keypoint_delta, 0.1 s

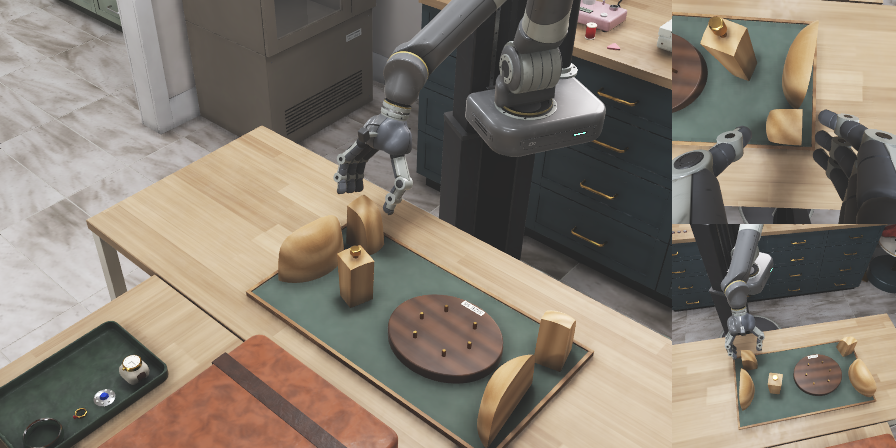R 39 1058 1424, -30 91 -30, -72 0 70, 86, tips 0 -56 176, 30 54 178, 0 53 178, -30 55 178. Base. Camera 1198, -2 62 78, 100 3 0

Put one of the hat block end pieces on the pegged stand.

R494529492494500506506500495t500505500i500495500m500495500r500495500 B500500500
